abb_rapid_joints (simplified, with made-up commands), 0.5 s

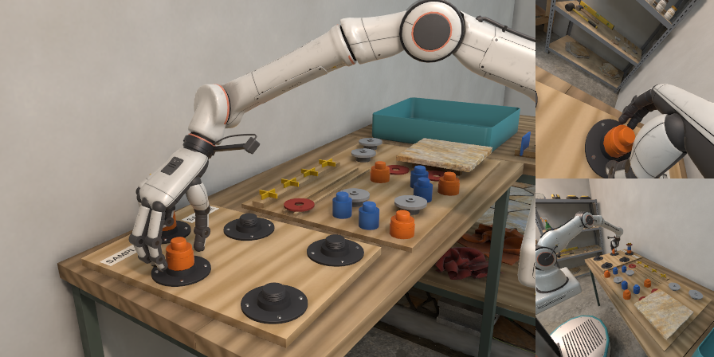R joints -16 59 56 26 58 -95, 769 337 882, 1 1 -100, 30 95 1, 72, tips 21 19 177, 34 113 178, 9 113 178, -14 57 94, -30 55 85. Torso joints 541. Base. Camera 151 1050 1355, 47 -81 -34, -87 -49 -4
MoveAbsJ [-16.3,59.1,55.7,25.7,58.0,-94.9], v10, fine, tool0;
g_MoveTo 72.4;
Set_thumb [21.4,19.2,176.6];
Set_index [34.0,112.7,177.9];
Set_middle [8.9,113.1,177.7];
Set_ring [-13.8,56.7,93.6];
Set_little [-30.4,55.3,84.7];
Set_torso [541.2];
Set_base [0.0,0.0,0.0];

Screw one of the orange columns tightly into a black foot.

MoveAbsJ [-16.4,59.5,55.0,25.0,59.2,-95.0], v10, fine, tool0;
g_MoveTo 72.3;
Set_thumb [21.2,18.9,176.6];
Set_index [34.0,112.5,177.9];
Set_ring [-13.9,56.7,93.6];
Set_little [-30.1,55.4,84.9];
Set_base [-0.1,0.0,0.0];
